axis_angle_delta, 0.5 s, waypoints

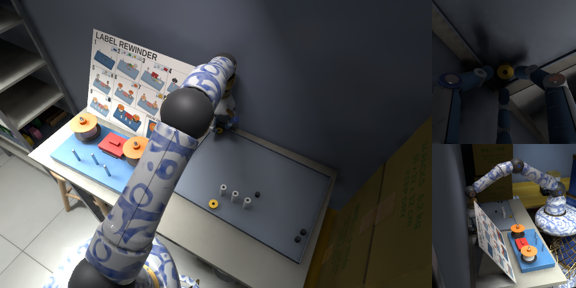R 623 -153 42, 0 -1 -100, -9 100 -1, 35, tips 0 -26 147, 22 13 147, -22 13 146. Camera -12 -192 756, 61 5 -79, 12 -99 4

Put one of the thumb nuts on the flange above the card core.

position: -0.3 0.0 -0.3; rotation: -0.32 -0.82 -0.48 0.1; gripper: 3.6; thumb: 0.0 0.0 0.0; index: 0.0 0.0 0.0; middle: 0.0 0.0 0.0
